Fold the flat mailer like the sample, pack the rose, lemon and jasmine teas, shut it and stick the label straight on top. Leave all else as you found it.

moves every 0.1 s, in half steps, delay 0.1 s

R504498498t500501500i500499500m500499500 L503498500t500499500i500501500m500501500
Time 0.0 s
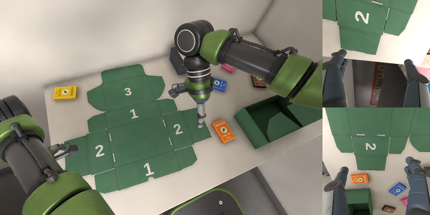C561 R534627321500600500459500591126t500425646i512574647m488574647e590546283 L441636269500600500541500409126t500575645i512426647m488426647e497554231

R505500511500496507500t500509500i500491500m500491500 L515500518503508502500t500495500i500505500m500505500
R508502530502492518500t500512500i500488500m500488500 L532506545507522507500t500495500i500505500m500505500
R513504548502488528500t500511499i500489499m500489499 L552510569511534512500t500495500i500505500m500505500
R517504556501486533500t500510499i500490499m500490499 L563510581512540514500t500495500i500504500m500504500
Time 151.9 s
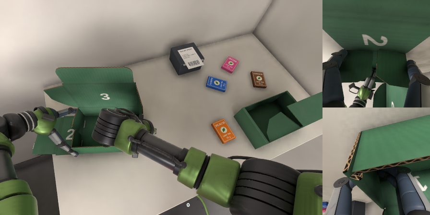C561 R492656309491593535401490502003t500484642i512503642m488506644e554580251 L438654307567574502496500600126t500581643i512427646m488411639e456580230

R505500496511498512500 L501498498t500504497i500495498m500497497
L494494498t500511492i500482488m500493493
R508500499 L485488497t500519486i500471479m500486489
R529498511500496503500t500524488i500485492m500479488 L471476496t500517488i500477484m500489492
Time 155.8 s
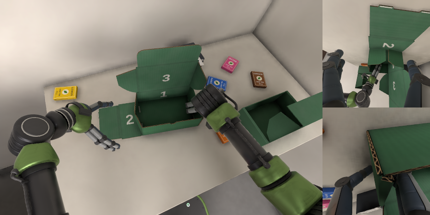C561 R545655334475591534404483476003t500486642i512506643m488506645e585588238 L470639308565575514479500598126t500577644i512424645m488424645e479588208

hold
L501498498502504504500t500495500i500506501m500506501
R502500497503498500500 L503490500509524526500t500495500i500506501
R501500496504496501500 L507480500513548551500t500496500i500506500m500505500
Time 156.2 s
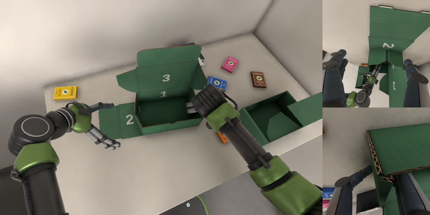C561 R545655334476591534404483476003t500486642i512506643m488506645e585588238 L470639308564575514480499598126t500572646i512429647m488429647e479588208

R502500494504494501500 L509476501520566568500t500496500i500504500m500504500
R503500492504492501500 L512478501523574575500t500496500i500504500m500504500
R505500493506492502500 L513482499523576575500t500496500i500504500m500504500
R505500493 L514484500524576573500t500496500i500504500m500504500
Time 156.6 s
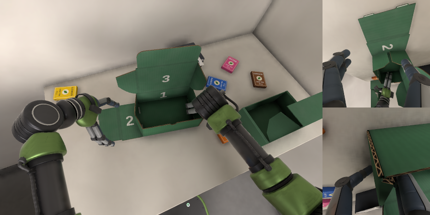C561 R545655334474590535405483473003t500486642i512506643m488506645e586588236 L470636308534594505520488597115t500567646i512435647m488435647e480588207

R503500495505494503500 L516486499524578571500t500496500i500504500
R502500494506494502500 L516490499525580569500t500496500i500504500m500503500
R502500494506492502500 L518492498523582568500t500496500i500504500m500503500
R503500492506492502500 L518492498524582566500t500496500i500504500m500503500
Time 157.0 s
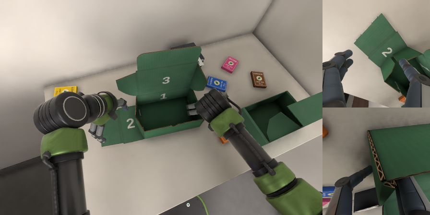C561 R545655333472589536406483469003t500486642i512506643m488506645e587588234 L472634308495599512566494575105t500562646i512440647m488439647e481588203

R505500493506492502500 L520492497523584565500t500496500i500504500m500503500
R505500493t500521490i500480488m500479488 L518492498522584562500t500496500i500504500m500503500
R503500495504496501500 L520494499521584561500t500496500i500504500m500503500
L520494499520586558500t500496500i500504500m500504500
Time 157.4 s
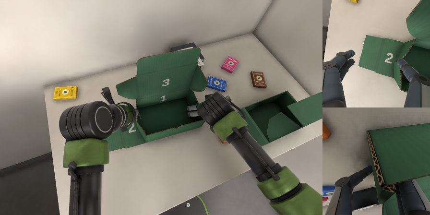C561 R546655332470588537408483465003t500486642i512505643m488506645e588588232 L474633309470589535592518535097t500557646i512444647m488442647e481588196

L523494499518586557500t500496500i500504500
L521496498518588554500t500496500i500504500m500504500
L522494501516588553500t500496500i500505500m500504500
L522496501515588552500t500496500i500505500m500504500
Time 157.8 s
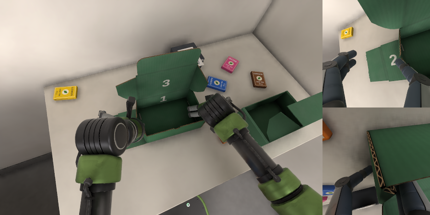C561 R546655332470588537408483465003t500486642i512506642m488506645e589588231 L477632309466574558590544496089t500553646i512448647m488446647e481587191

L523494502511590550500t500496500i500505500m500504500
L523496502510590549500t500496500i500505500m500504500
L525494503507590546500t500496500i500505500m500504500
L528494505505590545500t500496500i500505500m500504500
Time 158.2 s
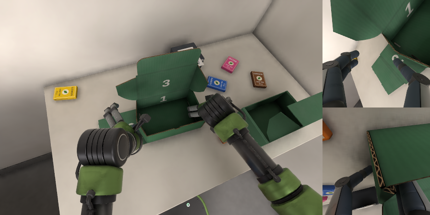C561 R546655332470588537408483465003t500486642i512506642m488506645e588588232 L482631310485559579555572457078t500548646i512455647m488451647e481586188

L528492505502592543500t500496500i500505500m500504500
L529492508498592540500t500496500i500505500m500504500
L529492508496592537500t500496500i500505500m500504500
L532492510495592535500t500495500i500505500m500505500
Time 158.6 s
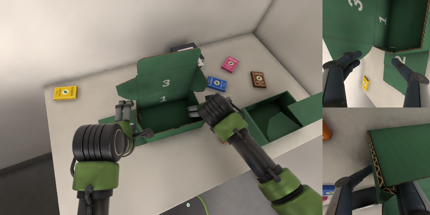C561 R546655332470588537408483465003t500486642i512506642m488506645e588588232 L486630311510558581513580441069t500543646i512460647m488455647e482587190

L535492510491594533500t500495500i500505500m500505500
L536492511490594532500t500495500i500505500m500505500
L536490511486594530500t500495500i500505500m500505500
L538492512483592527500t500495500i500505500m500505500
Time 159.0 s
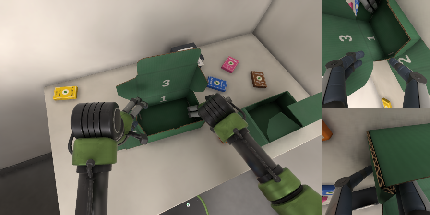C561 R546655332470588537408483465003t500486642i512506642m488506645e589588231 L493629313542567561458574447056t500537646i512466647m488461647e481588205

L541490514482592526500t500495500i500505500m500505500
L545492517481588521500t500494500i500505500m500505500
L555494526485562514500t500494500i500505500m500505500
Rm500478487 L565498536493534507500t500494500i500505500m500506500
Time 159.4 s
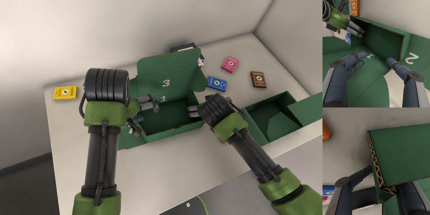C561 R546655332470588537408483465003t500486642i512506642m488506645e589588231 L500628315554578531429562468046t500532646i512471647m488466647e481587218

L575502543498512503500t500494500i500505500m500506500
L577502544t500494500i500505500m500506500
L577502547t500494500i500505500m500506500
L577502547t500494500i500505500m500506500
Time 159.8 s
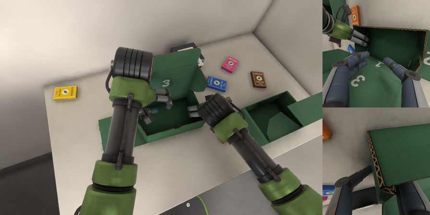C561 R546655332470588537408483465003t500486642i512505642m488506645e589588231 L513628323555581520422558477031t500523646i512478647m488474647e485583232

L577502547t500494500i500505500m500506500
L577502547t500494500i500506500m500506500
L577504547t500494500i500506500m500506500
L577506544t500494500i500506500m500506500
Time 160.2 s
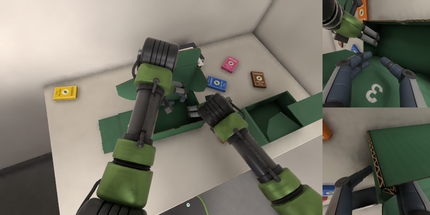C561 R546655332470588537408483465003t500486642i512505642m488506645e589588231 L527629331555581520422559477017t500516646i512484647m488481647e491579241

L577512540t500494500i500506500m500506500
L575518533t500494500i500506500m500506500
L555522522t500494500i500506500m500506500
L532520510i500506500m500506500
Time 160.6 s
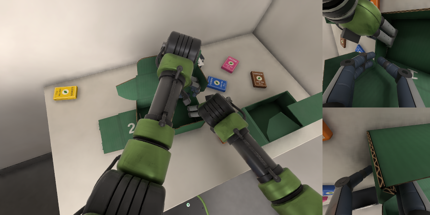C561 R546655332470588537408483465003t500486642i512505642m488506645e589588231 L540632338555581520422558476002t500509646i512491647m488488647e497574250

Lm500506500
L503506500t500496498i500503499m500503499
Lt500490495i500508496m500507497
Lt500485492i500512494m500510495
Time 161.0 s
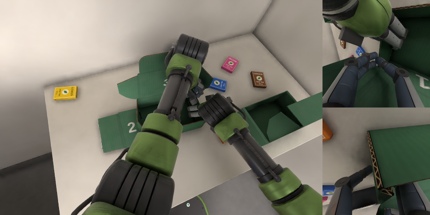C561 R546655332470588537408483465003t500485642i512505642m488506645e589588231 L542634339555581520422559477000t500505645i512495647m488494646e497573250

Lt500478486i500519490m500517491
Lt500484491i500514493m500512494
Lt500490495i500509496m500507497
Lt500496498i500504498m500502499
